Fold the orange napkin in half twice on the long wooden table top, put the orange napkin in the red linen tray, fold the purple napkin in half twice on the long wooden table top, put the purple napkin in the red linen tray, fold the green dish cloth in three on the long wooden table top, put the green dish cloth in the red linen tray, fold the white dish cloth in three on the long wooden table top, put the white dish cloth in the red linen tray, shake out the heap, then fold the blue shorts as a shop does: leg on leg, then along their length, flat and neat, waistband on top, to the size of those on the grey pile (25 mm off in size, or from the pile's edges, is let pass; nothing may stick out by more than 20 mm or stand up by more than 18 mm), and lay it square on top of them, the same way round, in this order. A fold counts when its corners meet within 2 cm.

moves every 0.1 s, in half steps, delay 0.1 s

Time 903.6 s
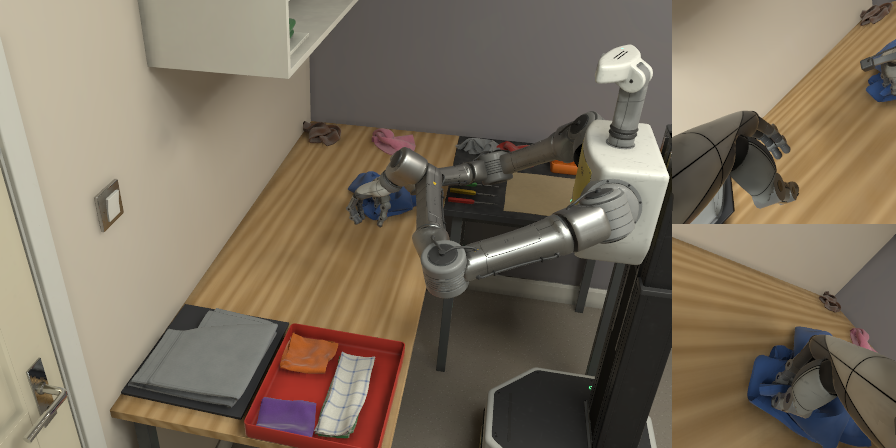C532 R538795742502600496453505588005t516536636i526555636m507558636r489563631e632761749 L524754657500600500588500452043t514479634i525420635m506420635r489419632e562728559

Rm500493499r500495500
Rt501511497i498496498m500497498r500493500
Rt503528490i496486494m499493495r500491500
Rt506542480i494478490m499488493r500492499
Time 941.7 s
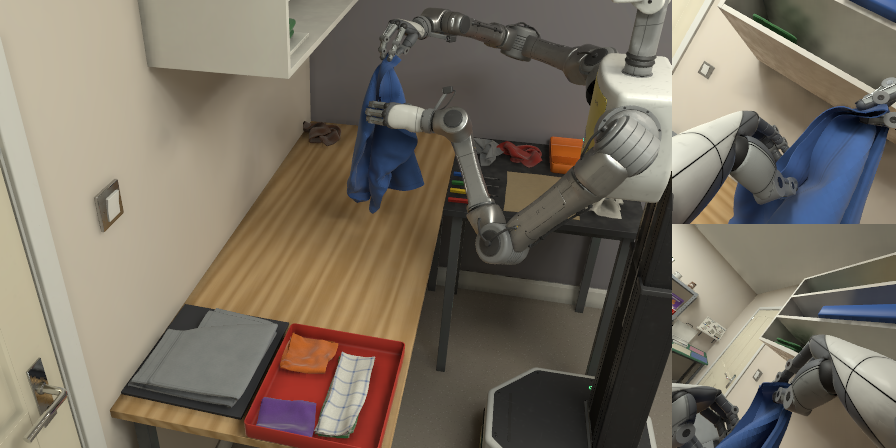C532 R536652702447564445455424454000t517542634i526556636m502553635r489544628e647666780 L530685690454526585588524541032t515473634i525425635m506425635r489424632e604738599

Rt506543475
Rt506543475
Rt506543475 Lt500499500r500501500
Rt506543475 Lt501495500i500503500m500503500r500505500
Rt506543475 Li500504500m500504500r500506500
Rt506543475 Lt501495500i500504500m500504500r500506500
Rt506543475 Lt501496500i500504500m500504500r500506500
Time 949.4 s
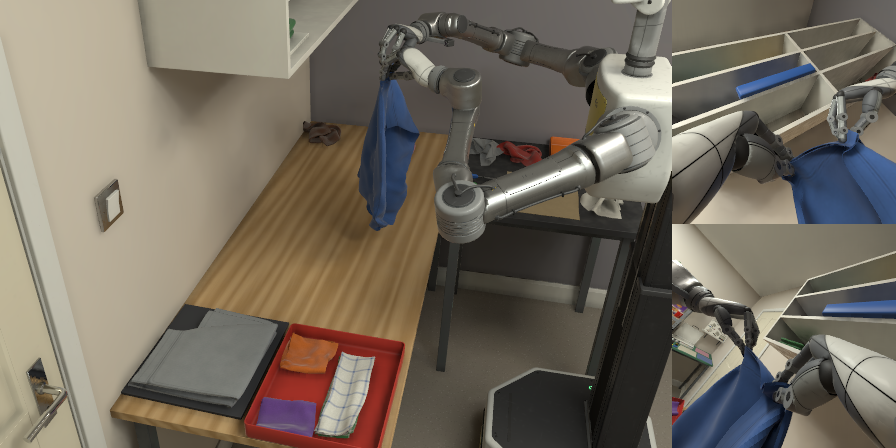C532 R535656701449564443457424452000t517542634i527556636m502553635r489544628e646670779 L534650664440557556544582463000t518454635i527444636m508447634r489449632e565682548

Rt506543475 L504484494t507454473e498482494
Rt506543475 Lt507454473
Rt506543475 Lt507454473
Rt506542475 Lt507454473
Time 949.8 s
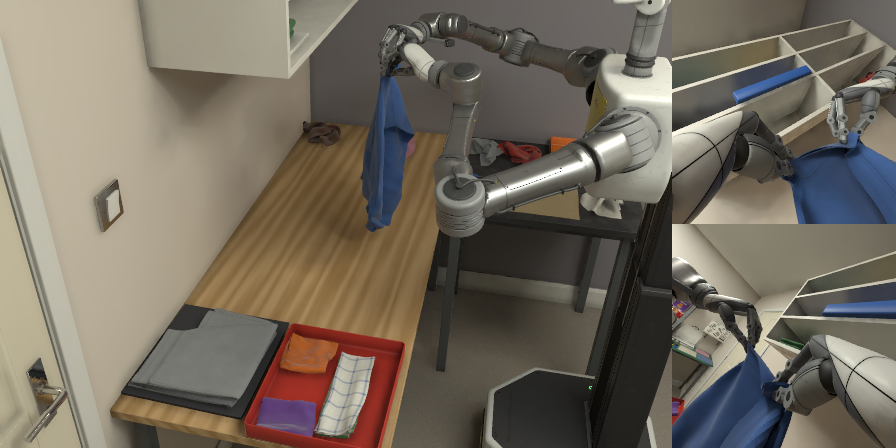C532 R536655701449564443457423452000t517542634i527556636m502553635r489544628e646670779 L534649664439558555542582461000t518454635i527444636m508447634r489449632e564679548

R502498500t506542475 Lt507454473
Rt506542475 Lt507454473
Rt506542476 Lt507454473
Rt506542476 Lt507454473
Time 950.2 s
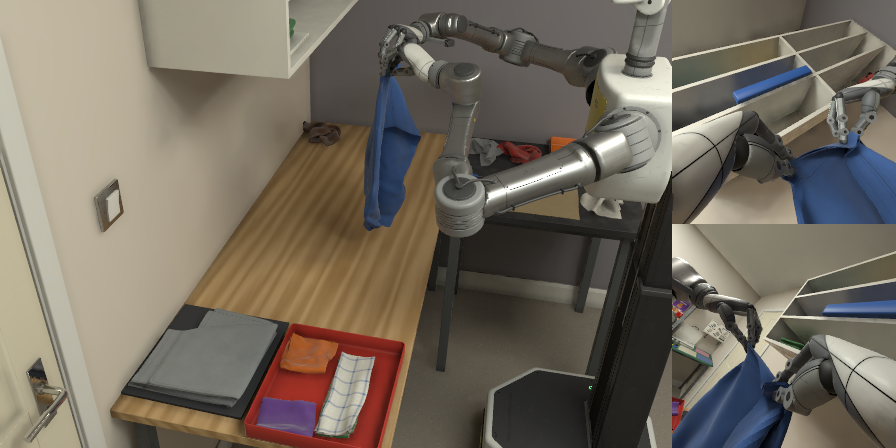C532 R536655701449564443457423452000t517542634i527556636m502553635r489544628e646670779 L534649664439558555542582461000t518454635i527444636m508447634r489449632e564679548

Rt506542476 Lt507454473
Rt506542476 Lt507454473
Rt506542476 Lt507454473
Rt506542476 Lt507454473
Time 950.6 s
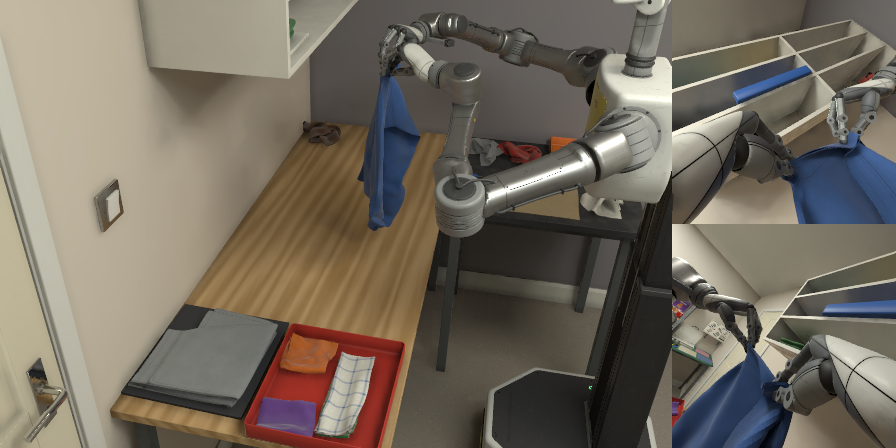C532 R536656701449564443457423452000t517542634i527556636m502553635r489544628e646670779 L534649664439558555542582461000t518454635i527444636m508447634r489449632e564679548

Rt506542476 Lt507454473
Rt506542476 Lt507454473
Rt506542476 Lt507454473
Rt506542476 Lt507454473
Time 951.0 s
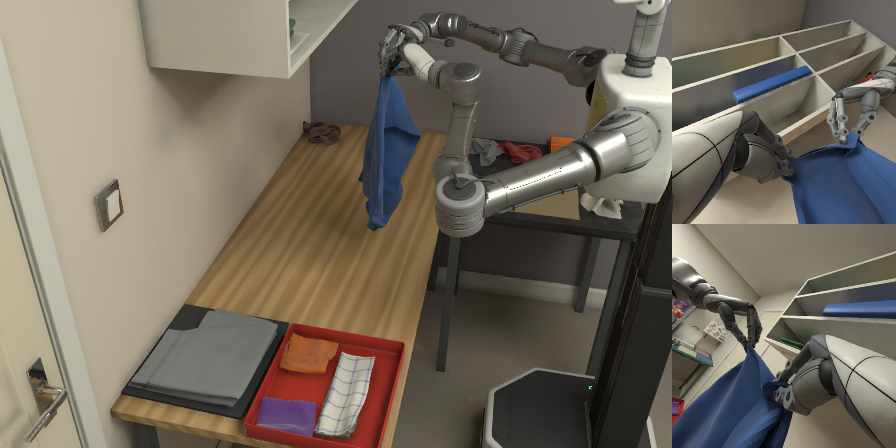C532 R536656701449564443457423452000t517542634i527556636m502553635r489544628e646670779 L534649664439558555542582461000t518454635i527444636m508447634r489449632e564679548

Rt506542476 Lt507454473
Rt506542476 Lt507454473
Rt506542476 Lt507454473
Rt506542476 Lt507454473
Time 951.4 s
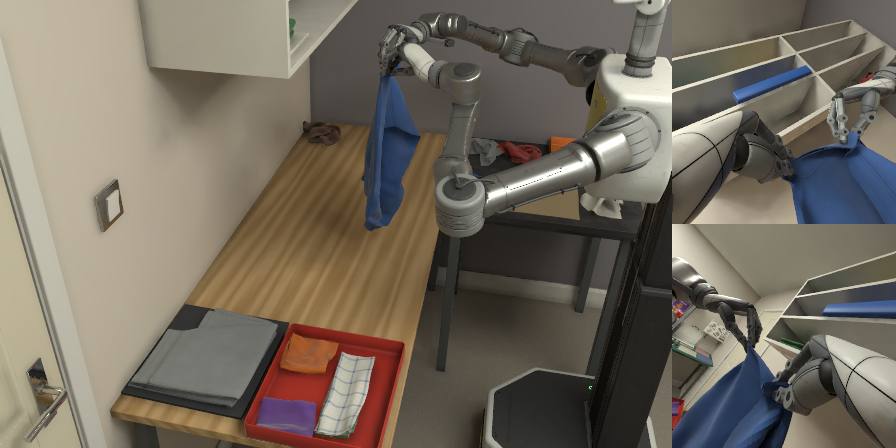C532 R536656701449564443457423452000t517542634i527556636m502553635r489544628e646670779 L534649664439558555542582461000t518454635i527444636m508447634r489449632e564679548

Rt506542476 Lt507454473
Rt506542476 Lt507454473
Rt506542476 Lt507454473
Rt506542476 Lt507454473
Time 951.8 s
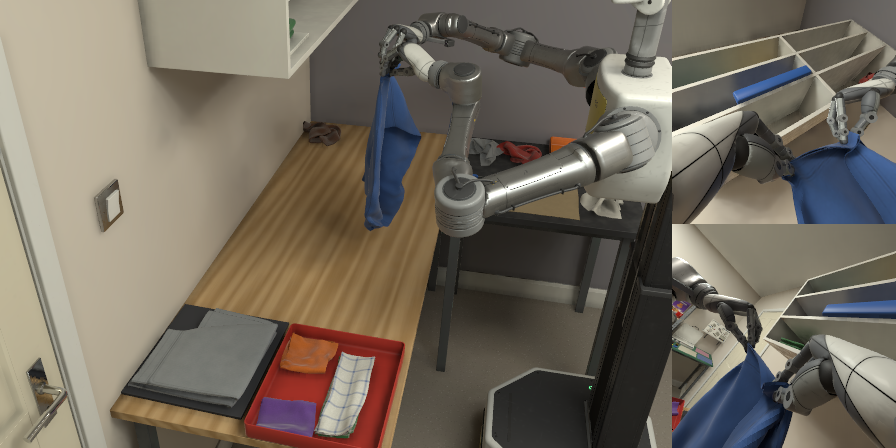C532 R536656701449564443457423452000t517542634i527556636m502553635r489544628e646670779 L534649664439558555542582461000t518454635i527444636m508447634r489449632e564679548

Rt506542476 Lt507454473
Rt506542476 Lt507454473
Rt506542476 Lt507454473
Rt506542476 Lt507454473
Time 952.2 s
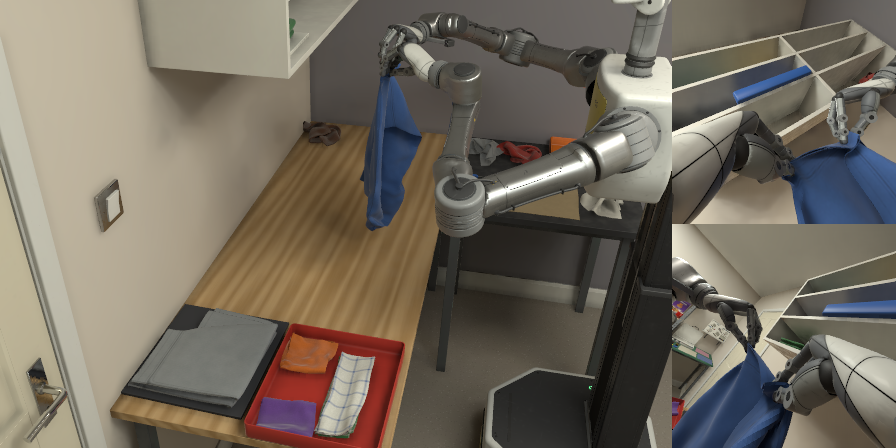C532 R536656701449564443457423452000t517542634i527556636m502553635r489544628e646670779 L534649664439558555542582461000t518454635i527444636m508447634r489449632e564679548

Rt506542476 Lt507454473
Rt506542476 Lt507454473
Rt506542476 Lt507454473
Rt506542476 Lt507454473
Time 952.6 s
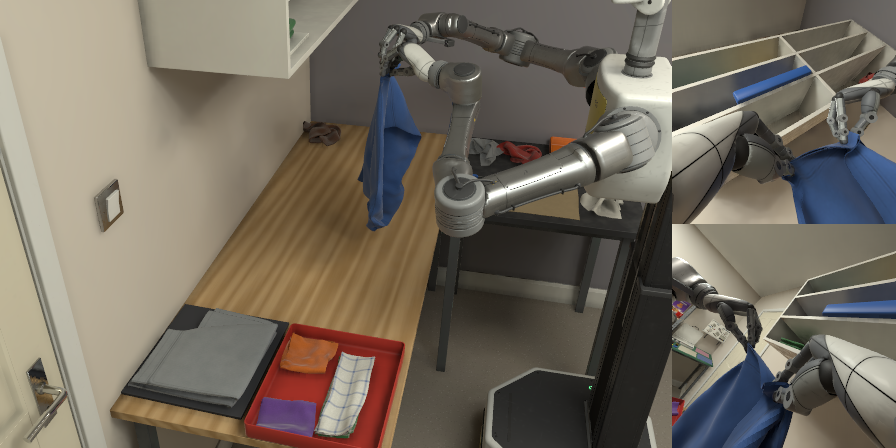C532 R536656701449564443457423452000t517542634i527556636m502553635r489544628e646670779 L534649664439558555542582461000t518454635i527444636m508447634r489449632e564679548

Rt506542476 Lt507454473
Rt506542476 Lt507454473
Rt506542476 Lt507454473
Rt506542476 Lt507454473
Rt506542476 Lt507454473
Rt506542476 Lt507454473
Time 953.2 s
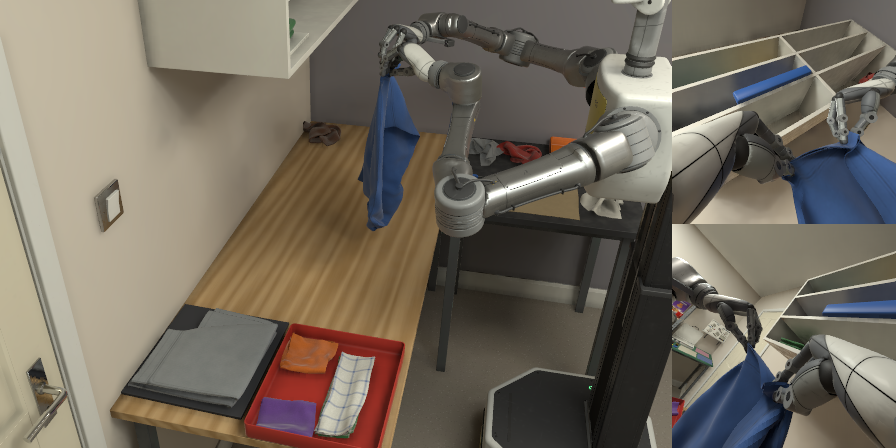C532 R536656701449564443457423452000t517542634i527556636m502553635r489544628e646670779 L534649664439558555542582461000t518454635i527444636m508447634r489449632e564679548

Rt506542476 Lt507454473
Rt506542476 Lt507454473
Rt506542476 Lt507454473
Rt506542476 Lt507454473
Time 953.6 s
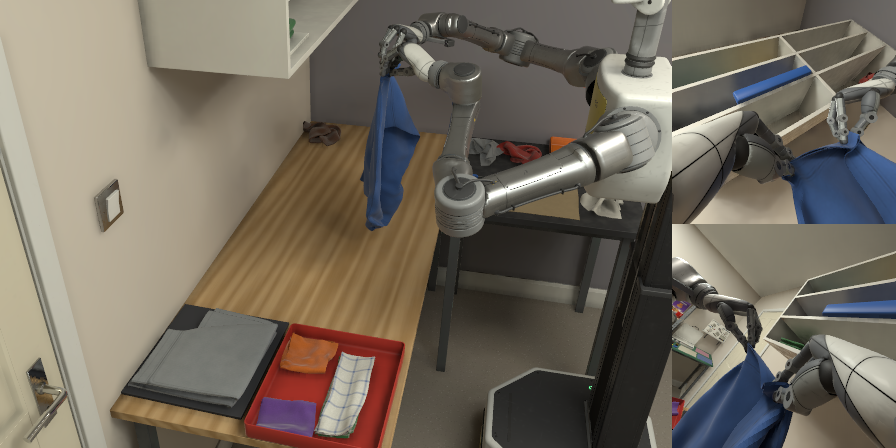C532 R536656701449564443457423452000t517542634i527556636m502553635r489544628e646670779 L534649664439558555542582461000t518454635i527444636m508447634r489449632e564679548

Rt506542476 Lt507454473
Rt506542476 Lt507454473
Rt506542476 Lt507454473
Rt506542476 Lt507454473
Rt506542476 Lt507454473
Rt506542476 Lt507454473
Rt506542476 Lt507454473
R502500498t506542476 Lt507454473
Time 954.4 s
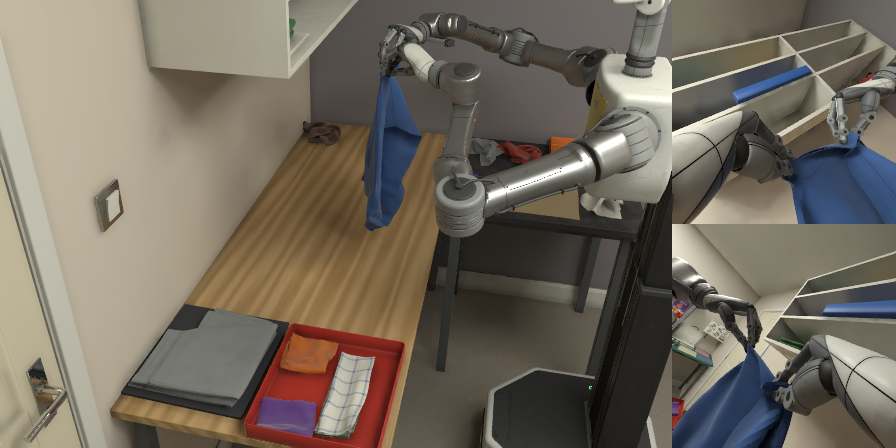C532 R536656701449564443457423452000t517542634i527556636m502553635r489544628e646670779 L534649664439558555542582461000t518454635i527444636m508447634r489449632e564679548

R502506494t506542476 Lt507454473
R502514488500500500500t506542476 Lt507454473
R502522484t506542476 Lt507454473
R500528480498500502500t506542475 Lt507454473
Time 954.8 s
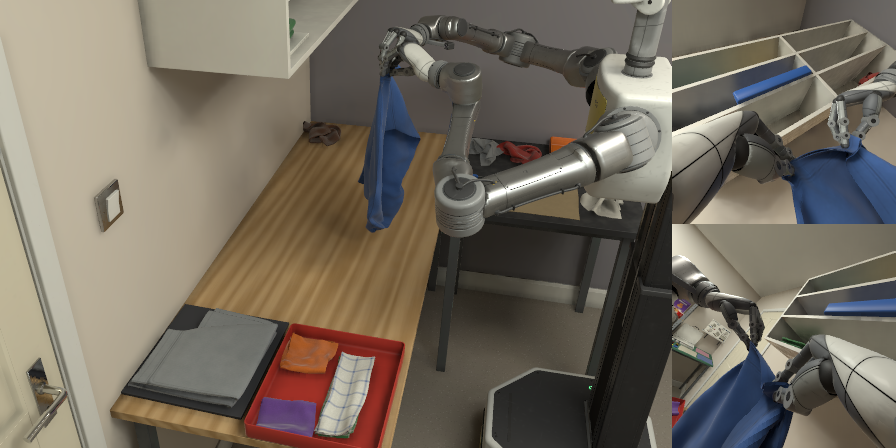C532 R535658699449564443457423452000t517542634i527556636m502553635r489544628e646671779 L534649664439558555542582461000t518454635i527444636m508447634r489449632e564679548

R500532476t506542475 Lt507454473
R500532476t506542475 Lt507454473
R502528476500500502500t506542476 Lt507454473
R502524480t506542476 Lt507454473
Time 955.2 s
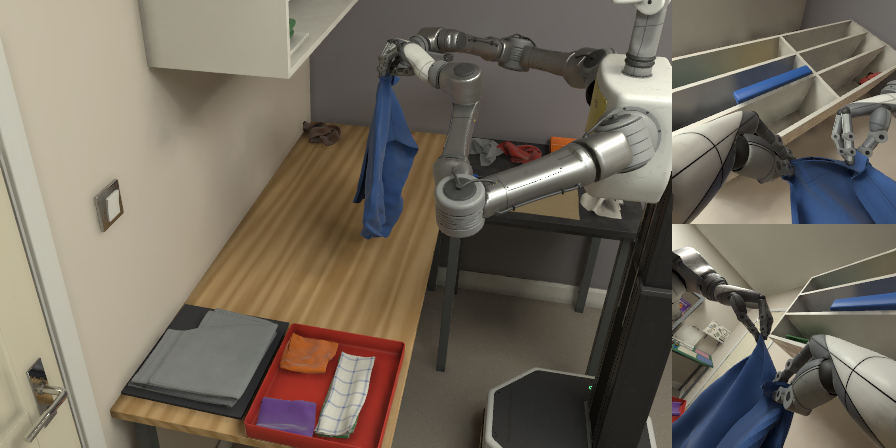C532 R535665695448563442458422453000t517542634i527556636m502553635r489544628e645675778 L534649664439558555542582461000t518454635i527444636m508447634r489449632e564679547

R502518484498500502500t506542475 Lt507454473
R502510490t506542475 Lt507454473
R502504494t506542476 Lt507454473
Rt506542476 Lt507454473
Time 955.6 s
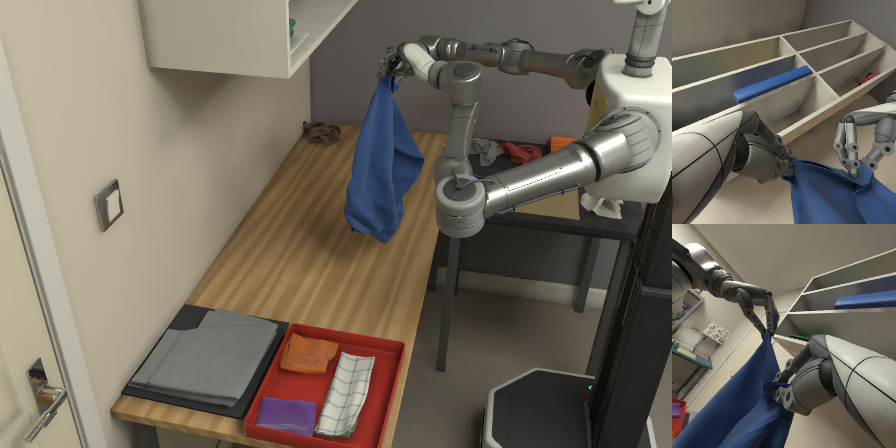C532 R535668693448562441459421454000t517542634i527556636m502553635r489544628e644677777 L534649664439558555542582461000t518454635i527444636m508447634r489449632e564680548

Rt506542476 Lt507454473
Rt506542475 Lt507454473
Rt506542475 Lt507454473
R504498498t505539479i492474487m503489494r500503502 Lt507454473
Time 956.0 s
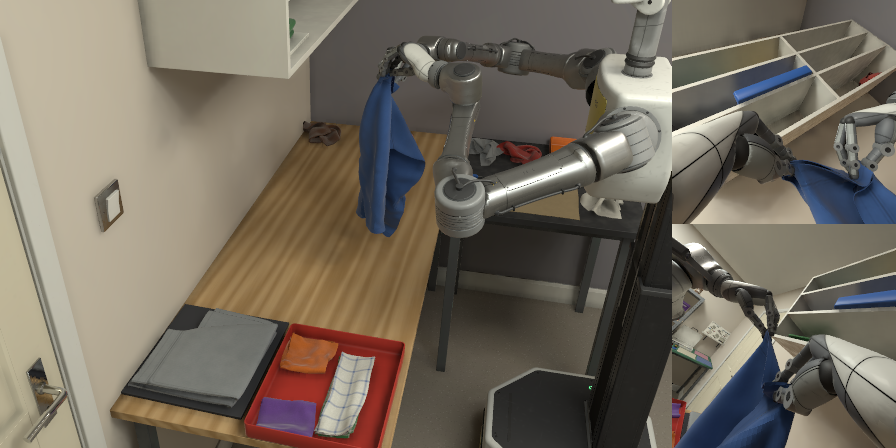C532 R535668693448562441459421454000t517542634i527556636m502553635r489544628e644677777 L534649664439557555542582461000t518454635i527444636m508447634r489449632e564680547

R504498500t501520491i497492496m504501498r499513504 Lt507454473
R506498500t497490500i500515501m504519501r499530505 Lt507454473
R506496502t496475501i500526500m503527502r500531503 Lt507454473
R506496502t495472500i499523498m502520499r500525500 Lt507454473
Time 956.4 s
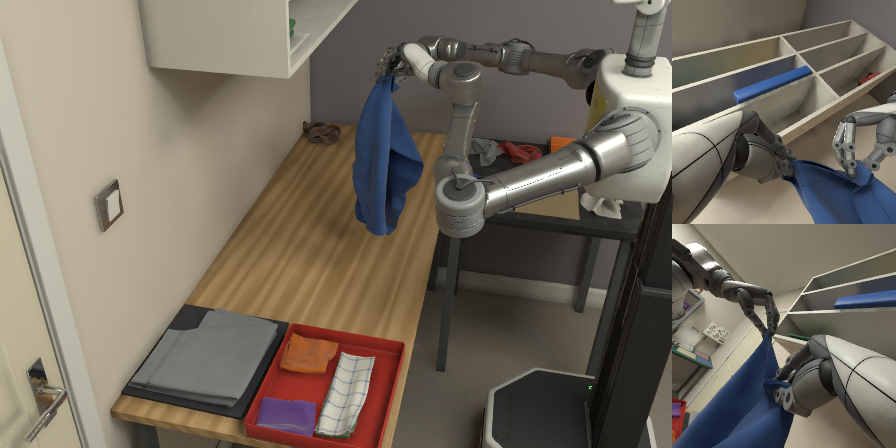C532 R535668693448562441459421454020t516534634i527570637m505570636r488570632e645677777 L534649664439557555542582461000t518454635i527444636m508447634r489449632e564680547

R506496500t496478499i497517497m502516499r500513499 Lt507454473
R508496500t499494499i498505498m501506499 L504498498t507454473
R508496500t500501500i499500500m500502500 Lt507454473
R506496500 Lt507454473
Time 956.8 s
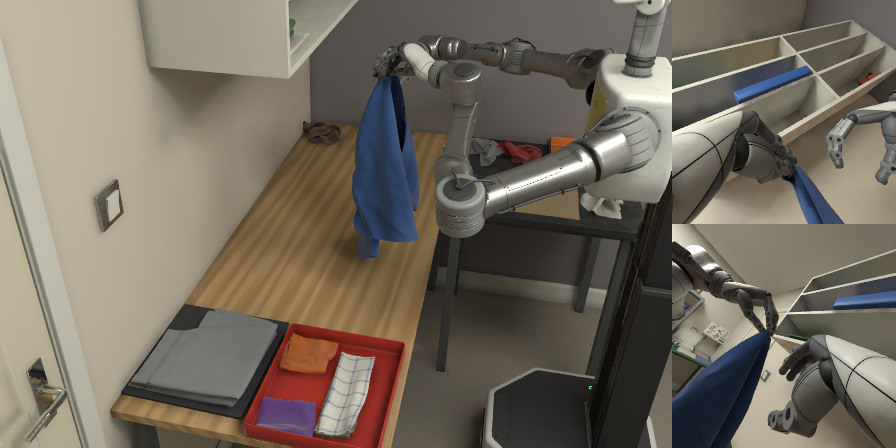C532 R536668694447562442459421454052t513516634i524585635m507584635r488583631e646677778 L534649664440557555542582461000t518454635i527444636m508447634r489449632e564680547

R506496500 Lt507454473
R506496500t500501500 Lt507454473
Lt507454473
Lt507454473
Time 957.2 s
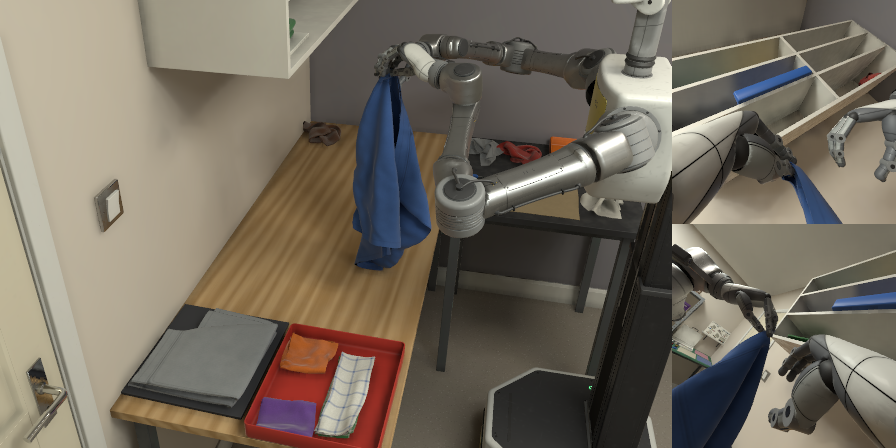C532 R536667695447562442459421454049t513518634i525583635m506583635r488583631e647677778 L534649664440557555542582461000t518454635i527444636m508447634r489449632e564680547

Lt507454473
Lt507454473
Lt507454473
Lt507454473
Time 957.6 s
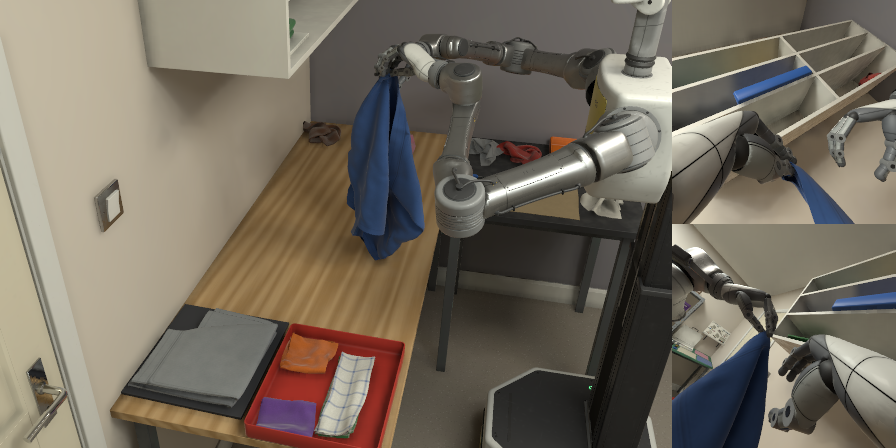C532 R536667695448562442459421454049t513518634i525583635m506583635r488583631e647677778 L534649664440557555542582461000t518454635i527444636m508447634r489449632e564680547

R502498494 Lt507454473
Lt507454473
Lt507454473
R504498496 Lt507454473
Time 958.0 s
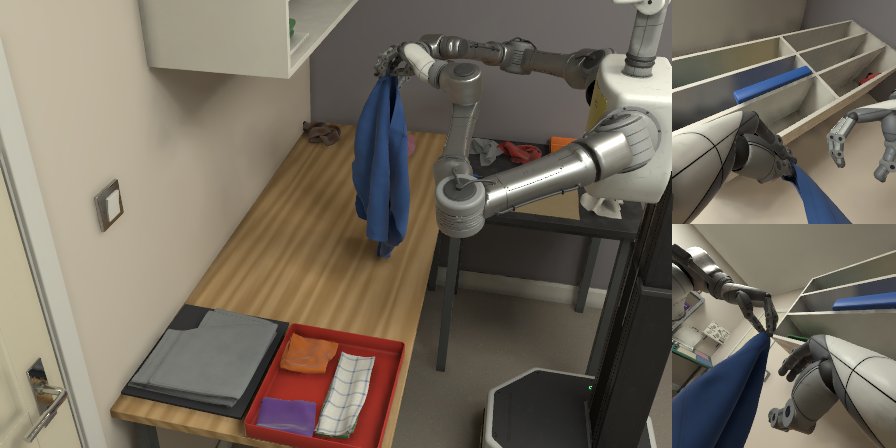C532 R536667695448562442459421454049t513518634i525583635m506583635r488583631e646677778 L534649664440557555542582461000t518454635i527444636m508447634r489449632e564680547

Lt507454473
Lt507454473
Lt507454473
R506498500 Lt507454473
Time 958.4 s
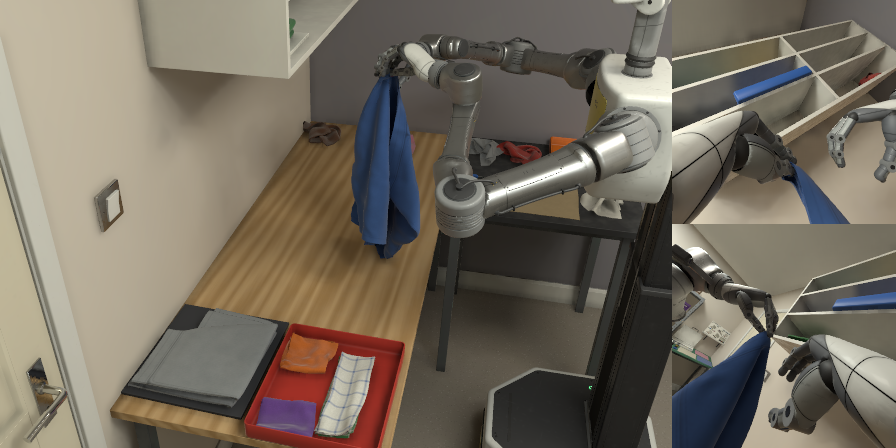C532 R536667694448562442459421454049t513518634i525583635m506583635r488583631e646677778 L534649664440557555542582461000t518454635i527444636m508447634r489449632e564680547

R512498508e506500502 Lt507454473
R520498518498500502500e518504506 Lt507454473
R528498528496500504500 Lt507454473
R536500536494498504500 Lt507454473
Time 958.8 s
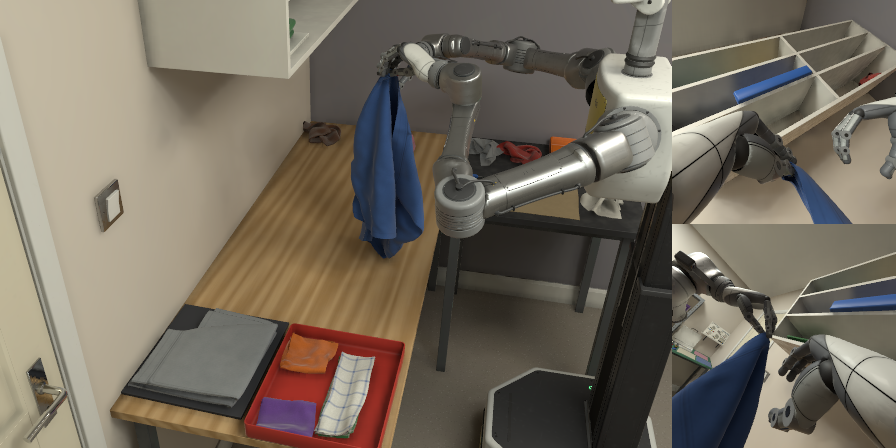C532 R540668698447560441460420455049t513518634i525583635m506583635r488583631e651678780 L534649664440557555542582461000t518454635i527444636m508447634r489449632e564680547

R538502542494496506500 Lt507454473
R538504542494496506500 Lt507454473
R534506540494496504500 Lt507454473
R530508534494496504500 Lt507454473
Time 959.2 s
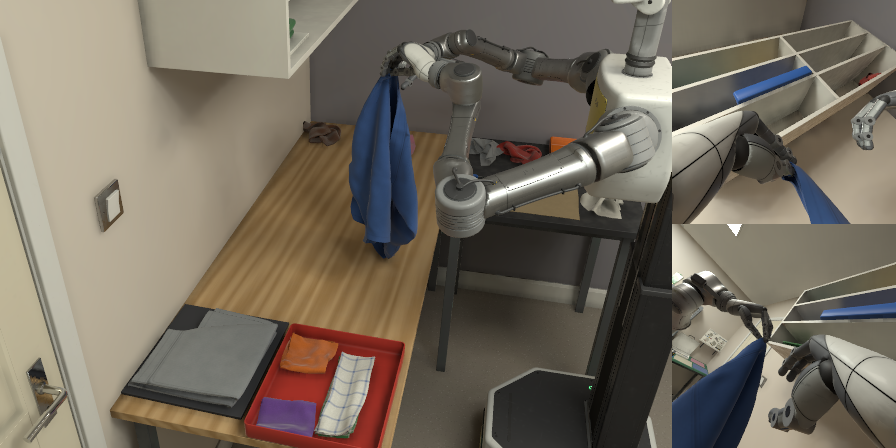C532 R547668708445555437464417458049t513518634i525583635m506583635r488583631e660689779 L534649664440557555542582461000t518454635i527444636m508447634r489449632e564680547

R526512530 Lt507454473
R524514528498498502500 Lt507454473
R522518526 Lt507454473
R522526524 Lt507454473
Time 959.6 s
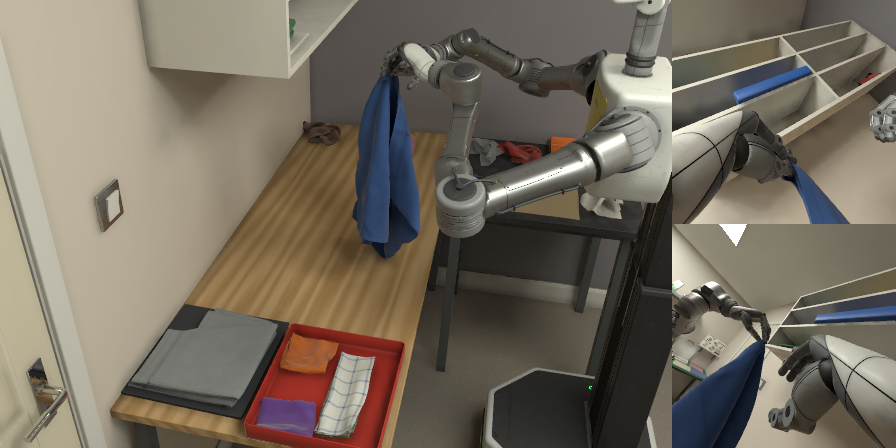C532 R552672714445553435466415460049t513518634i525583635m506583635r488583631e666697778 L534649664440557555542582461000t518454635i527444636m508447634r489449632e564680547

R520532524500498500500e518532490 Lt507454473
R520538522498498502500e516534486 Lt507454473
R518544522 Lt507454473
R516550520500498500500 Lt507454473
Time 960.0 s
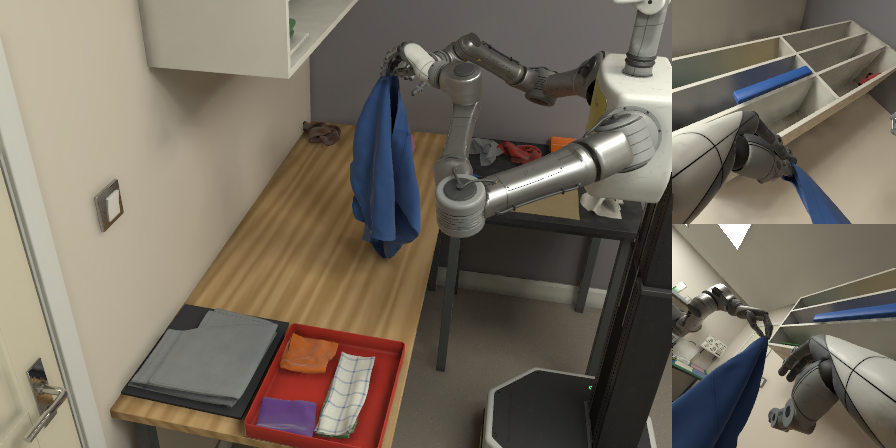C532 R556680720445552434467414460049t513518634i525583635m506583635r488583631e672704775 L534649664440557555542582461000t518454635i527444636m508447634r489449632e564680547

R516554518500496500500 Lt507454473
R514558516 Lt507454473
R512564514 Lt507454473
R510564512498498500500e510536478 Lt507454473
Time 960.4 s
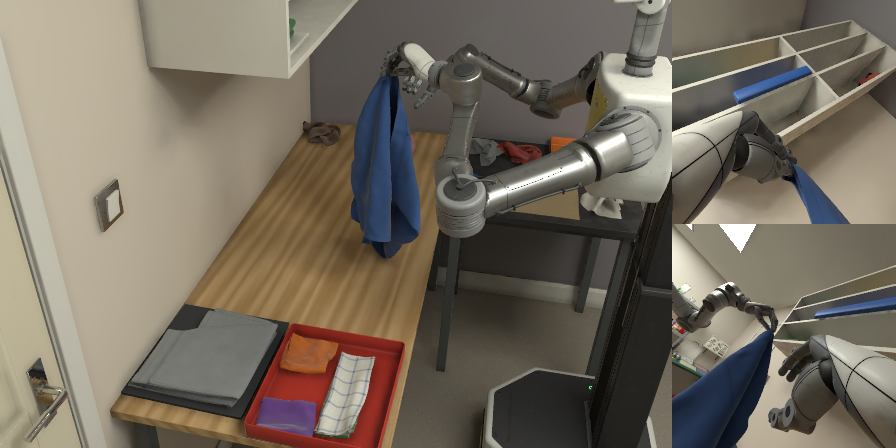C532 R559693724446551433468414460049t513518634i525583635m506583635r488583631e675713770 L534649664440558555542582461000t518454635i527444636m508447634r489449632e564680547

R508562508 Lt507454473
R506556506 Lt507454473
R504542502 Lt507454473
R504528500 Lt507454473
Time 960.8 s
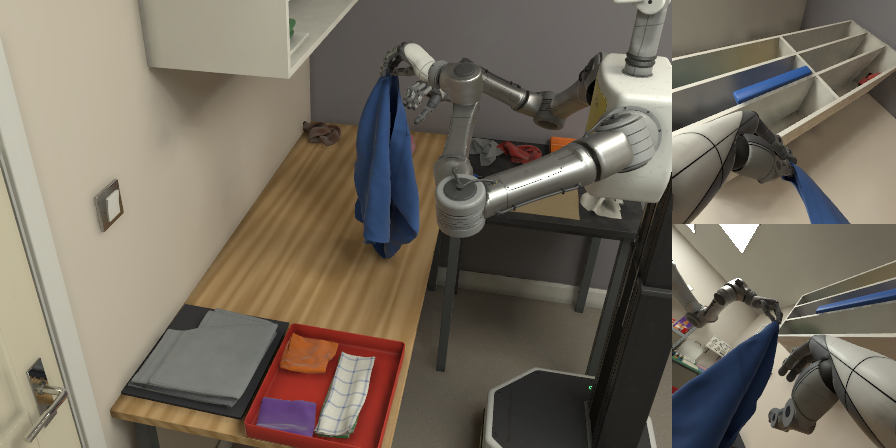C532 R560705726446550432469413461049t513518634i525583635m506583635r488583631e677720766 L534649664440557555542582461000t518454635i527444636m508447634r489449632e564680547

Lt507454473
R502502498 Lt507454473
Lt507454473
Lt507454473
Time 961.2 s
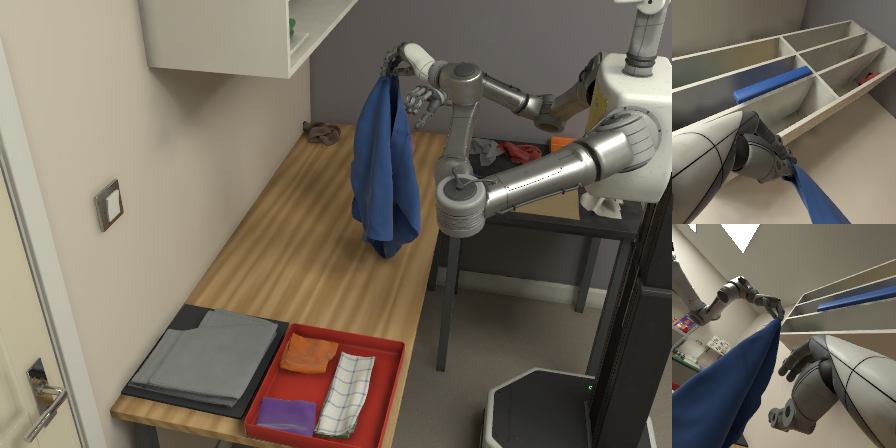C532 R560707726446550432469414461049t513518634i525583635m506583635r488583631e677720765 L534649664440557555542582461000t518454635i527444636m508447634r489449632e564680547

Lt507454473
Lt507454473
Lt507454473
Lt507454473
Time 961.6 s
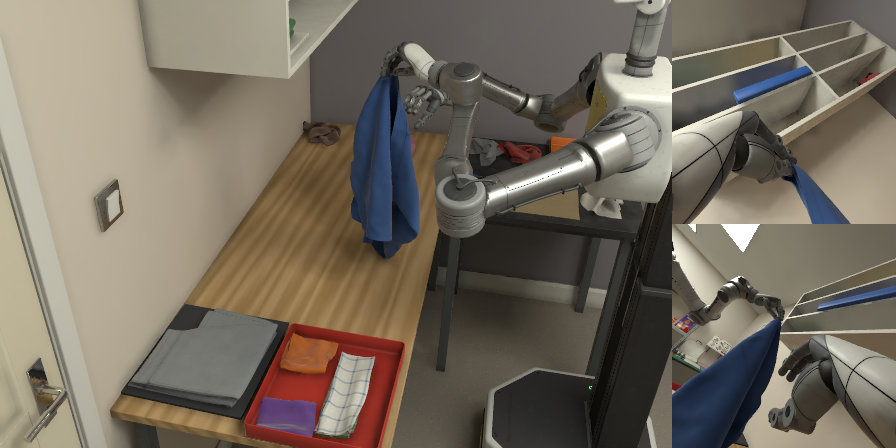C532 R560707726446551432468414461049t513518634i525583635m506583635r488583631e677720765 L534649664440557555542582461000t518454635i527444636m508447634r489449632e564680547

Lt507454473
Lt507454473
Lt507454473
Lt507454473
